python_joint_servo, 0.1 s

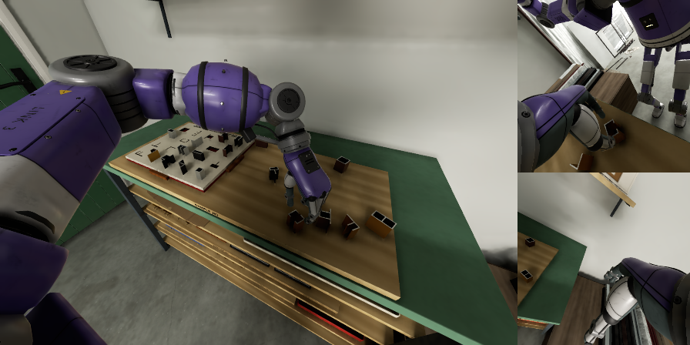R joints 170 75 -79 115 -84 115 -129, 369 -340 365, 0 0 -100, 97 -26 0, 96, tips 15 -12 123, 21 106 124, 4 106 125, -13 107 122. L joints 134 41 -104 101 133 -67 -72, 439 69 80, 0 0 -100, 50 86 0, 24, tips 15 -20 125, 15 -75 125, 6 -43 74, -10 -41 66. Torso joints 353. Base. Head 27 40. Camera 184 39 392, 68 35 -64, 45 -89 0
right.servo_j([2.971, 1.317, -1.384, 2.006, -1.473, 2.002, -2.246])
right.gripper.move(0.096)
right.move_thumb(0.015, -0.012, 0.123)
right.move_index(0.021, 0.106, 0.124)
right.move_middle(0.004, 0.106, 0.125)
right.move_ring(-0.013, 0.107, 0.122)
left.servo_j([2.332, 0.722, -1.820, 1.762, 2.317, -1.176, -1.256])
left.gripper.move(0.024)
left.move_thumb(0.015, -0.020, 0.125)
left.move_index(0.015, -0.075, 0.125)
left.move_middle(0.006, -0.043, 0.074)
left.move_ring(-0.010, -0.041, 0.066)
torso.move(0.353)
base.move(0.000, 0.000, 0.000)
head.move(0.472, 0.699)

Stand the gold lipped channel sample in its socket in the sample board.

left.servo_j([2.328, 0.726, -1.822, 1.768, 2.312, -1.171, -1.255])
left.move_index(0.015, -0.074, 0.125)
left.move_middle(0.006, -0.044, 0.074)
left.move_ring(-0.010, -0.040, 0.066)
head.move(0.471, 0.698)
